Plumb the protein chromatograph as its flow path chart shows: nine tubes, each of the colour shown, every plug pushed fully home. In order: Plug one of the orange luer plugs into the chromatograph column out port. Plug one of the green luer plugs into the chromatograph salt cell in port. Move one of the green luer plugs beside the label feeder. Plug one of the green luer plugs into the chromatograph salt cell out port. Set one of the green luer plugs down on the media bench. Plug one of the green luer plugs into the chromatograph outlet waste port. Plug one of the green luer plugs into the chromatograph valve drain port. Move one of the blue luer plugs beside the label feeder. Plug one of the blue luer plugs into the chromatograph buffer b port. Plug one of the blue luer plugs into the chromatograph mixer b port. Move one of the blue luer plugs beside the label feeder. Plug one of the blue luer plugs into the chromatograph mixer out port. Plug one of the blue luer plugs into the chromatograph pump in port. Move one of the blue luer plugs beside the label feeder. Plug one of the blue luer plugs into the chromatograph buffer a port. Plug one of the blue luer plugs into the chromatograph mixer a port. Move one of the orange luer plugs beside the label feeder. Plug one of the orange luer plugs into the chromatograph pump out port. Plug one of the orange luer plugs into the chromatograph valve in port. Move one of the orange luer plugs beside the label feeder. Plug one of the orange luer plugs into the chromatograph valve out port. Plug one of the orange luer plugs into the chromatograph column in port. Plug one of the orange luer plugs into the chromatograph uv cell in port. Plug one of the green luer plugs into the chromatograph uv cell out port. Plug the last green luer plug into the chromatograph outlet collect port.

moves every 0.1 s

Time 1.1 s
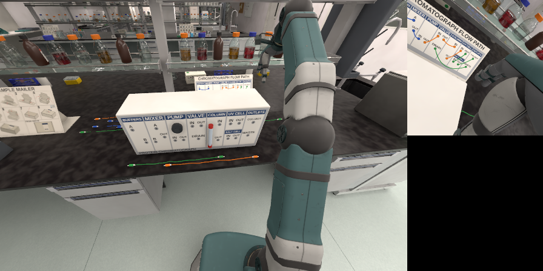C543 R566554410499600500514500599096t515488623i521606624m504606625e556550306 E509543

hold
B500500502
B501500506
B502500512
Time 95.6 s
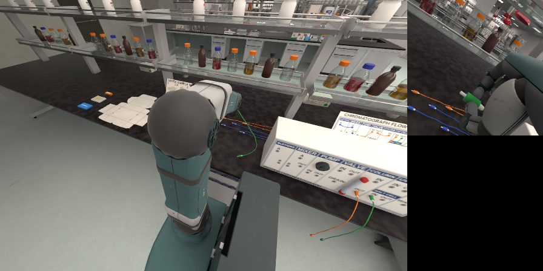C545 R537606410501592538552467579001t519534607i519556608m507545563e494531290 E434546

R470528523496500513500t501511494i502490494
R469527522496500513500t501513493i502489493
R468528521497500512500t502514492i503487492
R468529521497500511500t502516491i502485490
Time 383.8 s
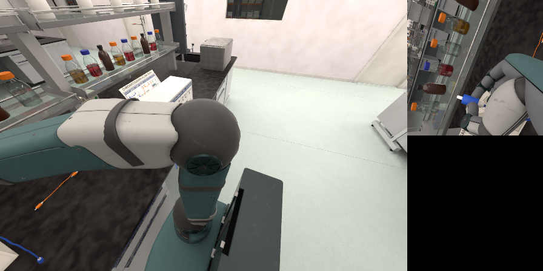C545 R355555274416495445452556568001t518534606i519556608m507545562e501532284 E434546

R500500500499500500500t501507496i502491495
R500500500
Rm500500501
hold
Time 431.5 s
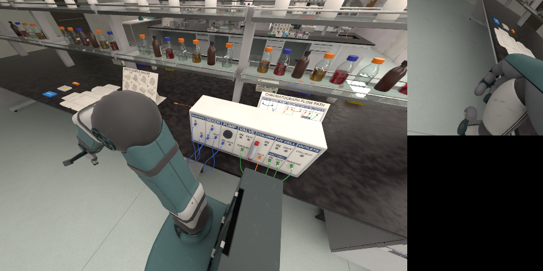C545 R373631341479597491426490567011t517528607i517566608m506543574e472534295 E434546

B503500500
B511500501
B524500503
B537500505
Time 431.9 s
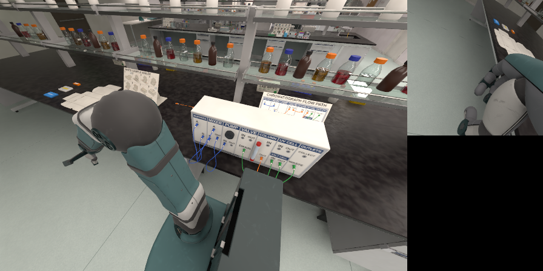C545 R372631341478597491426490567011t517528607i517566608m506543574e471534295 E434546

B548500506
B556500507
B562501508
B565501508
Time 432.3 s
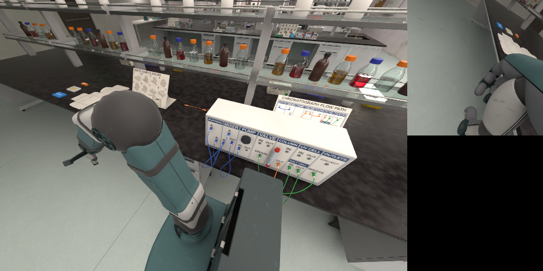C545 R373631341479597491426490567011t517528607i517566608m506543574e471534295 E434546

B564500507
B562500506
B557500507
B549500507
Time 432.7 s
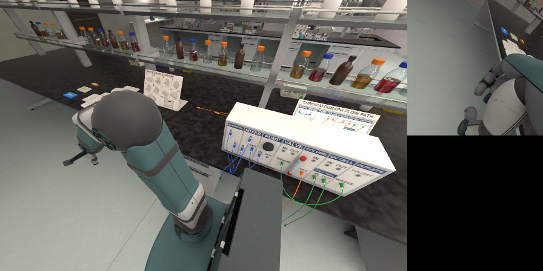C545 R373631341479597491426490567011t517528607i517566608m506543574e472534294 E434546

B539500505
B527500504
B514500501
B507500500
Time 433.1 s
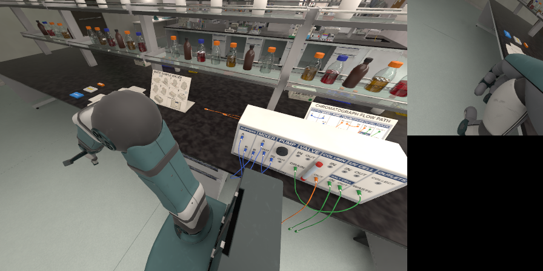C545 R373632341479597491426490567011t517528607i517566608m506543574e472534294 E434546

B512500498
B525500497
B538500497
B548500496
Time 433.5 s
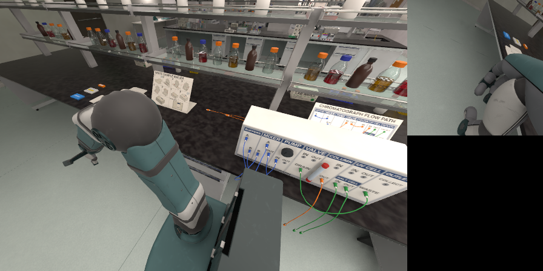C545 R373631341479597491426490567011t517528607i517566608m506543574e472534295 E434546

B556500495
B562500495
B565500495
B564500494
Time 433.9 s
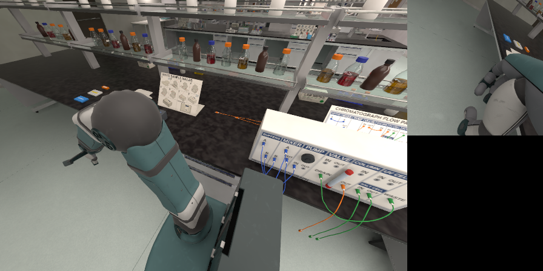C545 R373631341479597491426490567011t517528607i517566608m506543574e472534294 E434546

B562500494
B556500495
B548500496
B537500497
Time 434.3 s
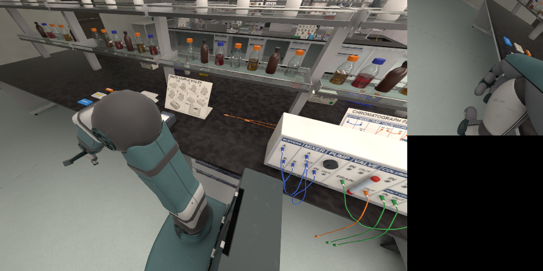C545 R373632341479597491426490567011t517528607i517566608m506543574e472534294 E434546

B526500498
B513500499
hold
hold
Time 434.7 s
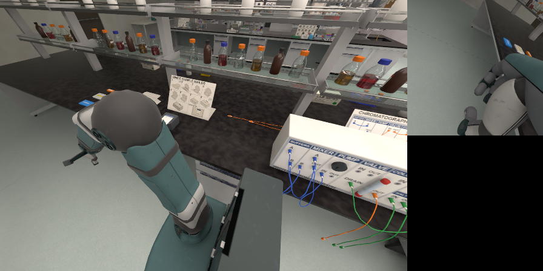C545 R373632341479597491426490567011t517528607i517566608m506543574e472534294 E434546

hold
hold
hold
hold
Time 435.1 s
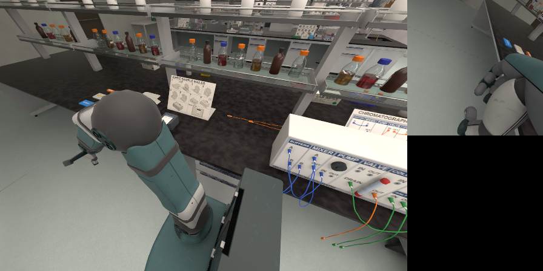C545 R373631341479597491426490567011t517528607i517566608m506543574e472534295 E434546

B500500499
B500500495
B501500489
B501500482
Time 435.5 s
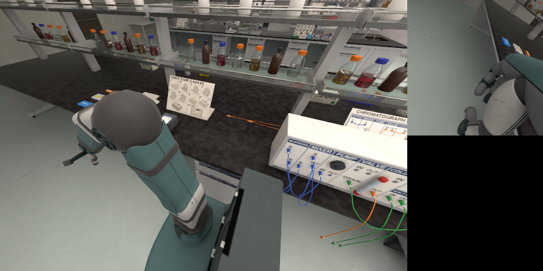C545 R373631341479597491426490567011t517528607i517566608m506543574e472534295 E434546

B501500475
R500500501 B502500468
B502500462
B503500456
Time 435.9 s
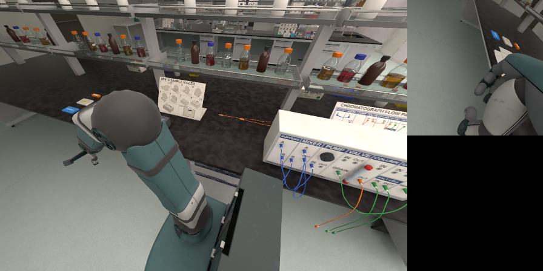C545 R373631341479597491426490567011t517528607i517566608m506543574e472534295 E434546

R501500500 B503500450
B503500444
B503500439
B504500434
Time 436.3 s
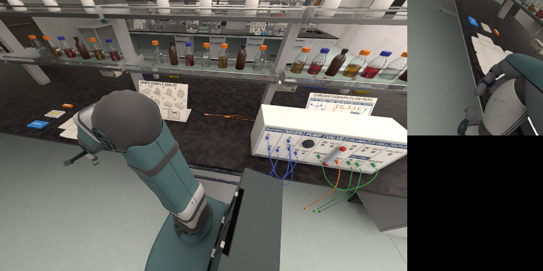C545 R373631341479597491426490567011t517528607i517566608m506543574e472534295 E434546

R500500501 B504500430
B504500426
B505500423
B505500419
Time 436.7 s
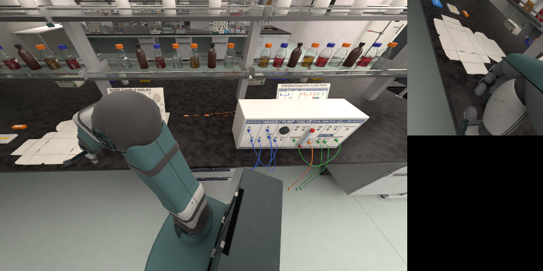C545 R373631341479597491426490567011t517528607i517566608m506543574e471534295 E434546

R500500501 B505500417
B505500415
B505500414
R500500500500500500500 B505500414
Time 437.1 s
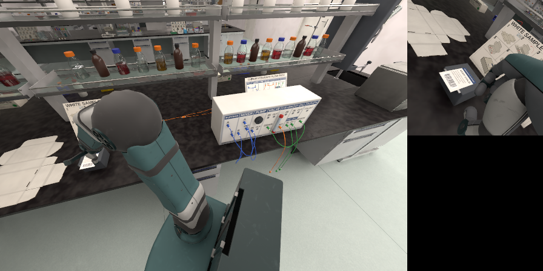C545 R373631342479597491427490567011t517528607i517566608m506543574e472534295 E434546

B505500413
B505500413
B505500415
B505500417
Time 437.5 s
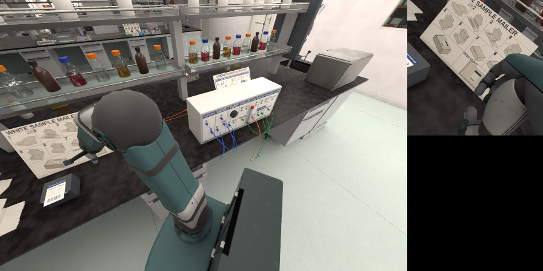C545 R373631341479597491426490567011t517528607i517566608m506543574e472534295 E434546

B505500418
B504500420
B504500424
B504500428
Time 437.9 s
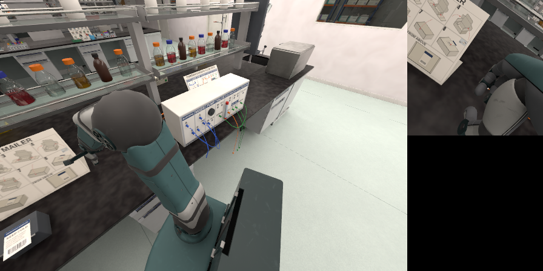C545 R373631341479597491427490567011t517528607i517566608m506543574e472534295 E434546

B505500432
B504500437
B504500442
B503500448
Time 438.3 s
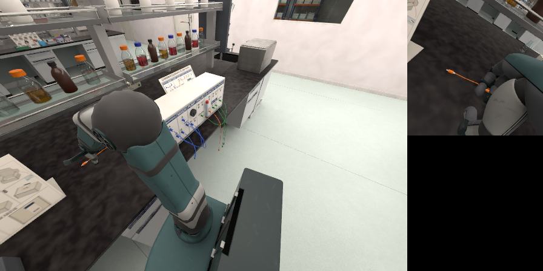C545 R373631341479597491427490567011t517528607i517566608m506543574e472534295 E434546

R500500500 B503500454
B502500460
B502500467
R500500500 B502500473
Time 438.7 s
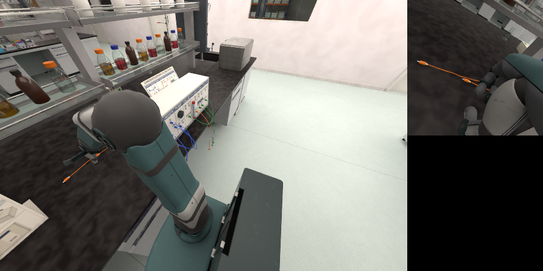C545 R373631341479597491426490567011t517528607i517566608m506543574e472534295 E434546

R500500499 B502500480
B501500486
hold
hold
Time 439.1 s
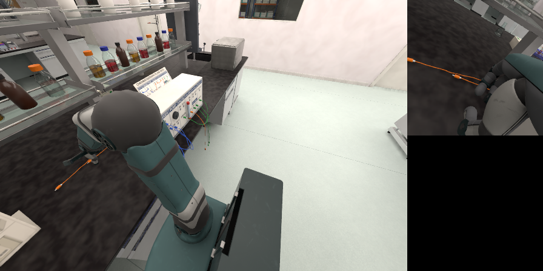C545 R373631341479597491426490567011t517528607i517566608m506543574e472534294 E434546

hold
R499500500
hold
hold
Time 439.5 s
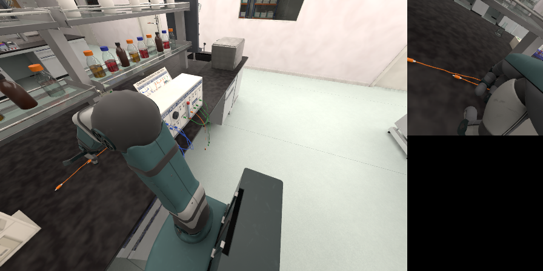C545 R373631341479597491426490567011t517528607i517566608m506543574e472534295 E434546

hold
R489506499501497499500
R477512497501495498500
R465518496502492497500
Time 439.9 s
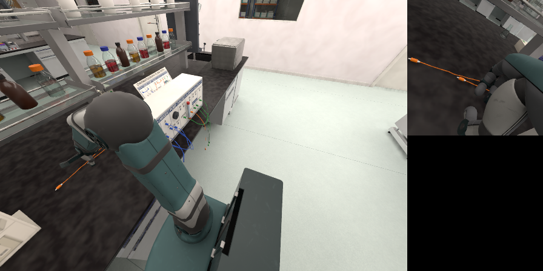C545 R366635340481598491423491563011t517528607i517566608m506543574e467536296 E434546

R458521495503491496500
R454523494503490496500
R452524494503490496500
R452524493503490496500
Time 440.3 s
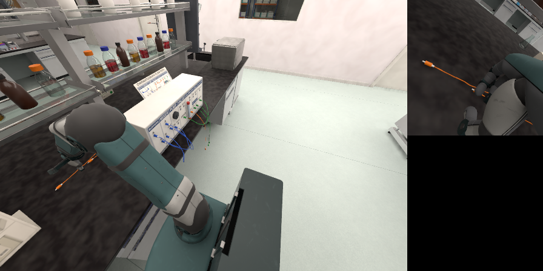C545 R347645338490599493414494551011t517528607i517566608m506543574e450545302 E434546

R452524493503490497500
R452525493504490497500
R452525494504490497500
R453526494503491497500
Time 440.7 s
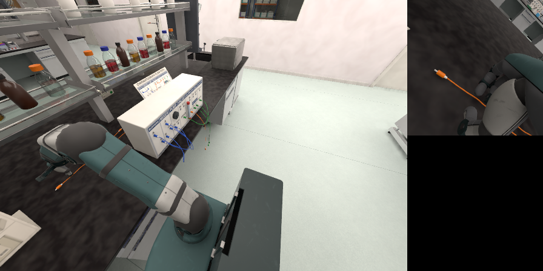C545 R327655336496600497407498537011t517528607i517566608m506543574e433559305 E434546

R455529495503493498500
R457533497502494498500
R461535499502495499500
R466536501502496500500
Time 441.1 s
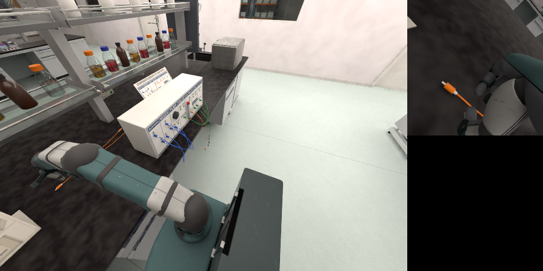C545 R310670335501600500404501529011t517528607i517566608m506543574e418580306 E434546

R472534502
R480528502501499501500
R487521502
R493511501
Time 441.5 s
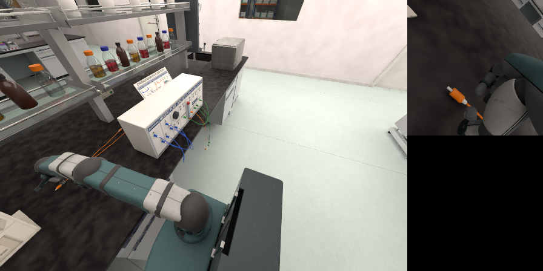C545 R303681336500600501404500528011t517528607i517566608m506543574e412599307 E434546

R497504500500500500500
hold
hold
R500499501
hold
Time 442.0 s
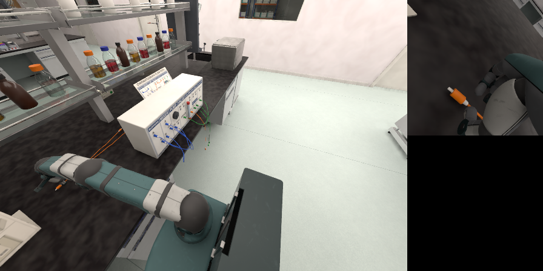C545 R302681336501600501404500527011t517528607i517566608m506543574e411601307 E434546

R500499501
R500499501
hold
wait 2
R496504496499501501500
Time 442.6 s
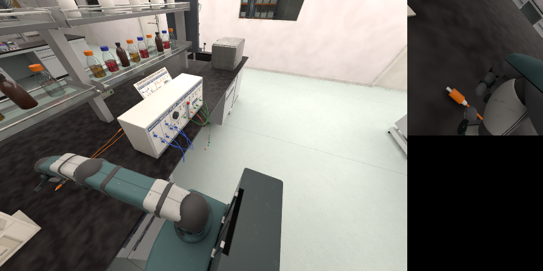C545 R302681336500600500404500528011t517528607i517566608m506543574e411601308 E434546

R493509493498502501500
R493513493498502501500
R496513496498502501500
R498510498
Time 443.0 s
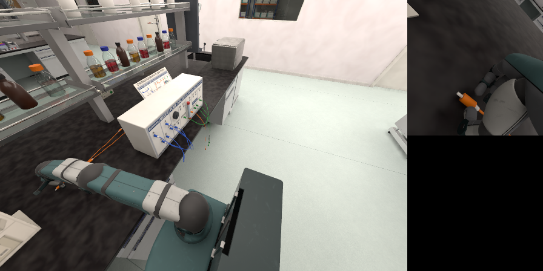C545 R300685334499600498405500530011t517528607i517566608m506543574e410607307 E434546

R499508499t501505500i501495500
R500506500
R501504500t500504500i500495500
Ri500495500
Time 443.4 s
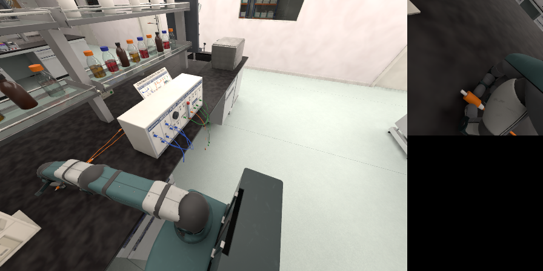C545 R299687333499600497405500531005t518532606i518561608m506543574e410609307 E434546

Rt500502500
R500503501t500502500i501495500
Rt500503500i501495500
Rt500501499i500498499
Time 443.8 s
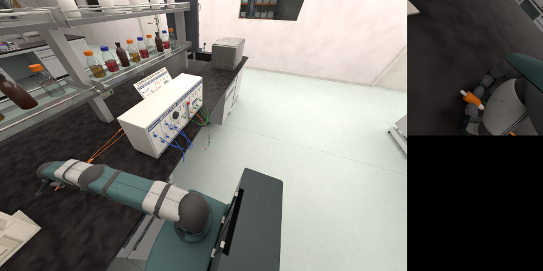C545 R299687333498600498405499531002t518533607i519557608m507543574e410609307 E434546

R501503500t501505497i501496497m500500497
R501500500t501509495i501492495
R501495500m500500497
R500489500t501510496i502491496m500500497
